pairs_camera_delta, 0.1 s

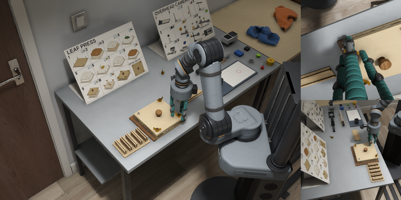R 138 68 1622, -1 71 71, -45 63 -63, 44. Base. Camera 2057, 1 -71 -71

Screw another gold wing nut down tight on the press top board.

position x=+0 y=+0 z=-1 rotation rx=+0.2 ry=-19.4 rz=-19.5 | base forward=+0 left=+0 turn_left=+0.0
